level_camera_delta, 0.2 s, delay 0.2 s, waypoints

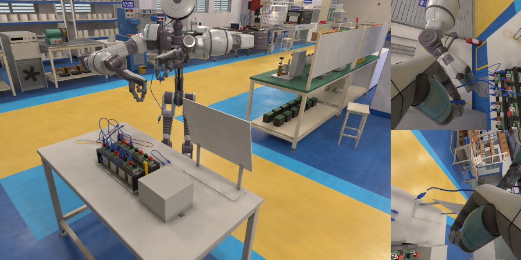R -291 517 1435, 22 75 -62, 96 -5 28, 0, tips 22 48 152, 25 64 154, 9 56 80. L -182 404 1489, -15 74 -65, 99 11 -11, 0, tips 22 -43 152, 25 -70 155, 9 -56 78. Base. Camera 920, 1 44 90, 100 -3 0

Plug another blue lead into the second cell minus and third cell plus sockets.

R536534525497511505500t499504501i500498500m500498513 L451457496501481503501t503489497i502512496m500500500 B500500500
